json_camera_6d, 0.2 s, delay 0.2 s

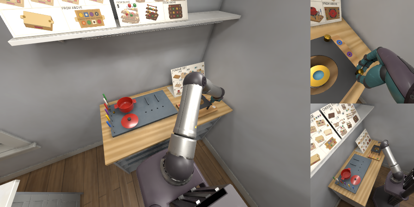R 508 -16 935, 0 62 78, 73 -53 43, 9, tips 14 33 124, 24 56 125, 6 57 125, -10 43 56, -22 42 51. Base. Camera 832, 0 -65 -76
{"arm": {"position": [0.508, -0.016, 0.935], "rotation": [-0.682, -0.574, 0.453, 0.731, -0.532, 0.428], "gripper": 0.009, "thumb": [0.014, 0.033, 0.124], "index": [0.024, 0.056, 0.125], "middle": [0.006, 0.057, 0.125], "ring": [-0.010, 0.043, 0.056], "little": [-0.022, 0.042, 0.051]}, "base": [0.000, 0.000, 0.000]}

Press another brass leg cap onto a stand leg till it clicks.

{"arm": {"position": [0.508, -0.009, 0.944], "rotation": [-0.682, -0.578, 0.448, 0.731, -0.535, 0.424], "gripper": 0.000, "thumb": [0.016, 0.045, 0.120], "index": [0.021, 0.047, 0.121], "middle": [0.006, 0.053, 0.123], "ring": [-0.010, 0.043, 0.056], "little": [-0.022, 0.042, 0.051]}, "base": [0.000, 0.000, 0.000]}
